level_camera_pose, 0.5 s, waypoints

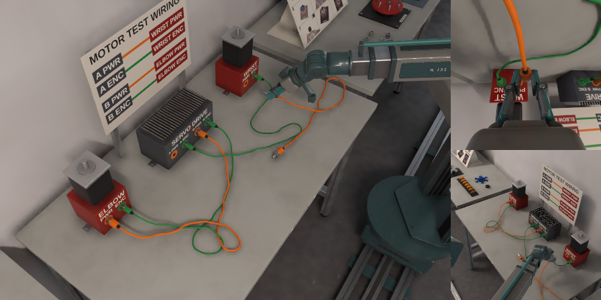R 169 1074 1143, -53 80 28, -46 0 -89, 19. Base. Camera 1152, 0 77 63, 100 0 0
R542769536447580528454500411019 B500500500

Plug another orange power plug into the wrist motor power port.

R535774545451580535442500418000
